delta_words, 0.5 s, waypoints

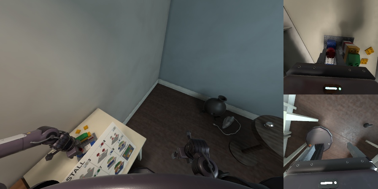R 249 689 116, 0 100 0, 100 0 2, 110. L -413 736 156, 0 100 0, -62 0 79, 30. Base. Camera 807, 0 75 67, 100 0 0

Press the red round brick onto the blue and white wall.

R right 0 tipaway 0 L down 14 tipaway 0 close 10 B500500500
